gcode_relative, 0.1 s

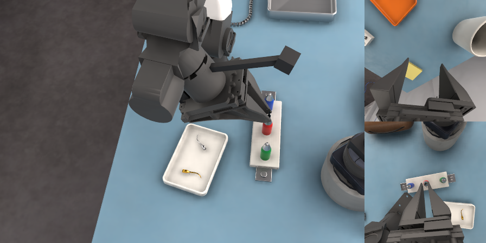R 65 -140 907, -38 33 -86, 64 76 0, 12. L 397 296 959, -3 2 -100, 0 100 2, 75. Camera 334 140 1470, -24 -50 -83, -85 52 -7

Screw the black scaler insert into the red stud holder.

T1 G91 G1 X0.4 Y0.6 Z0.8 A0.0 B0.0 C7.6 S27.9
